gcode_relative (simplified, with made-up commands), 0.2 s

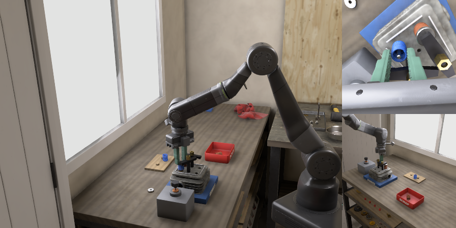R 466 342 140, 0 0 -100, 5 -100 0, 25. Base. Camera -633 1105 785, 79 -52 -31, -56 -83 -4

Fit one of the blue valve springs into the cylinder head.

G91 G1 X0.0 Y0.1 Z-6.0 A0.0 B0.0 C0.0 S0.1
